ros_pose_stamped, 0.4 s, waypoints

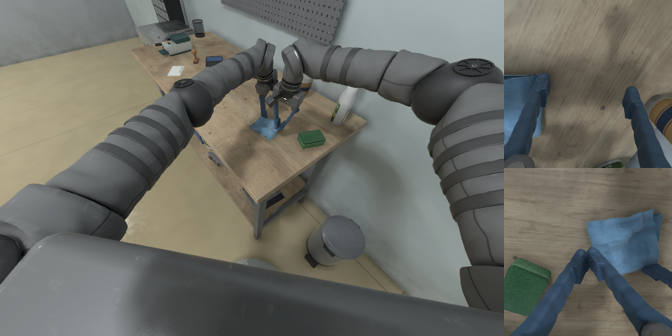R 635 -11 955, 4 7 -100, 46 89 8, 0. L 797 40 938, 33 -16 -93, 85 -38 37, 105. Camera 91 12 1416, 57 9 -82, 16 -99 0
right_pose: {position: {x: 0.6351, y: -0.0112, z: 0.9549}, orientation: {x: 0.236, y: 0.971, z: 0.039, w: 0.009}}
right_gripper: {position: 0.0000}
left_pose: {position: {x: 0.7969, y: 0.0399, z: 0.9380}, orientation: {x: 0.825, y: 0.534, z: 0.095, w: 0.160}}
left_gripper: {position: 0.1052}

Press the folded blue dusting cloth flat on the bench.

right_pose: {position: {x: 0.6347, y: -0.0115, z: 0.9550}, orientation: {x: 0.236, y: 0.971, z: 0.039, w: 0.009}}
left_pose: {position: {x: 0.7953, y: 0.0498, z: 0.9730}, orientation: {x: 0.823, y: 0.534, z: 0.098, w: 0.167}}
left_gripper: {position: 0.1053}
